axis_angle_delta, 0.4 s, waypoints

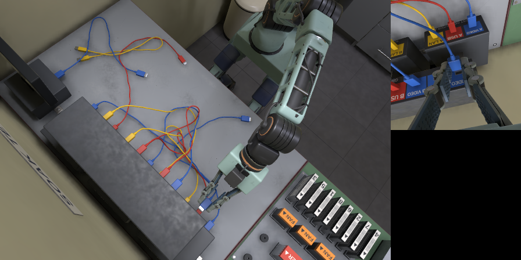R 708 269 997, 58 1 -81, 0 100 1, 19. Base. Camera 851 229 1786, -31 -15 -94, -69 71 12

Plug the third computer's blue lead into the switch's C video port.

position: 1.1 0.0 0.1; rotation: -0.04 1.00 0.00 4.1; gripper: 0.0
